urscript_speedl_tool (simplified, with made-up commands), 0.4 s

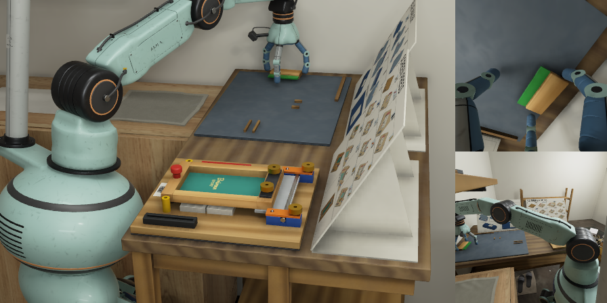R 139 732 2106, 0 100 0, 32 0 95, 114, tips 0 -65 146, 56 32 147, -56 33 147. Base. Camera 766, -1 42 91, 100 3 0

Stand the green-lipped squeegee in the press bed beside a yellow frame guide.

speedl(in_tool([-0.001, -0.001, 0.016, 0.00, 0.00, 0.00]), a=5)
rq_move(55)
set_thumb([0.000, 0.000, 0.000])
set_index([-0.010, -0.005, -0.001])
set_middle([0.009, -0.006, -0.001])
set_base([0.000, 0.000, 0.000])
